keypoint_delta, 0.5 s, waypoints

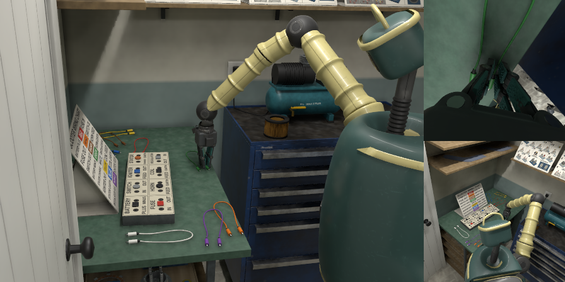R -1 794 1665, 0 100 -1, 93 0 37, 11. Base. Camera 813, 1 38 92, 100 -4 0

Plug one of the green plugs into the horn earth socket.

R494399479498499523490498519 B500500500
